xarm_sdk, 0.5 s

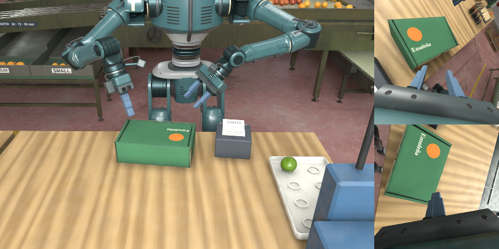R 525 -223 179, 25 28 -93, 87 35 34, 0. L 397 -13 154, 11 -69 -72, -77 -52 38, 46. Base. Camera 1518 -134 692, -87 8 -49, 9 100 1
right.set_servo_cartesian([525.2, -222.7, 179.3, 159.9, -9.0, 115.1])
right.set_gripper_position(0)
left.set_servo_cartesian([397.0, -13.2, 154.2, 152.1, -35.8, -38.7])
left.set_gripper_position(357)
base.move(0.0, 0.0, 0.0)

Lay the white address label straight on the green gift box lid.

right.set_servo_cartesian([525.3, -222.6, 179.2, 160.0, -9.0, 115.2])
left.set_servo_cartesian([395.0, 30.3, 160.1, 134.2, -30.0, -14.4])
base.move(-0.1, 0.0, 0.0)
